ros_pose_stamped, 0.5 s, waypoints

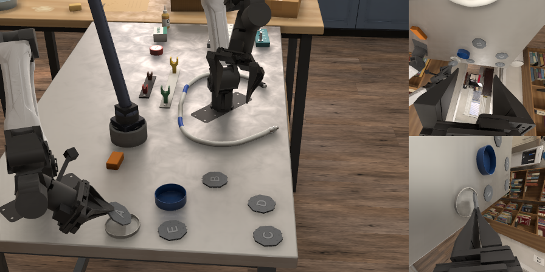R 260 -250 56, 50 60 -62, 40 47 78, 3. L 249 141 175, 26 -61 -75, 90 44 -5, 75. Camera 1070 -743 838, -61 58 -54, 70 72 -1
right_pose: {position: {x: 0.2595, y: -0.2499, z: 0.0557}, orientation: {x: 0.307, y: 0.846, z: 0.410, w: 0.147}}
right_gripper: {position: 0.0031}
left_pose: {position: {x: 0.2492, y: 0.1405, z: 0.1746}, orientation: {x: 0.489, y: 0.797, z: -0.206, w: 0.288}}
left_gripper: {position: 0.0745}

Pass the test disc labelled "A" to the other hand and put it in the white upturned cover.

right_pose: {position: {x: 0.2669, y: -0.2380, z: 0.0418}, orientation: {x: 0.304, y: 0.850, z: 0.408, w: 0.137}}
right_gripper: {position: 0.0000}
left_pose: {position: {x: 0.2491, y: 0.1403, z: 0.1747}, orientation: {x: 0.490, y: 0.796, z: -0.207, w: 0.288}}
left_gripper: {position: 0.0743}
